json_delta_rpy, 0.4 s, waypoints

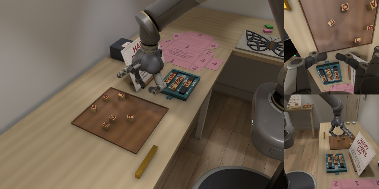R 549 -3 115, 4 -3 -100, 92 -39 5, 23, tips 0 -24 157, 30 125 156, 0 22 161, -30 124 157. Camera 294 713 697, 28 -73 -63, -93 -36 0

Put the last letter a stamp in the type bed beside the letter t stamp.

{"arm": {"position": {"x": 117.0, "y": 57.9, "z": -10.4}, "rotation": {"roll": 0.5, "pitch": -0.8, "yaw": -31.5}, "grip": 0.16, "thumb": {"thumb_x": 0.0, "thumb_y": 0.2, "thumb_z": 0.0}, "index": {"index_x": 0.0, "index_y": -0.1, "index_z": 0.7}, "middle": {"middle_x": 0.0, "middle_y": -0.1, "middle_z": 0.1}, "ring": {"ring_x": 0.0, "ring_y": -0.2, "ring_z": 0.5}}}
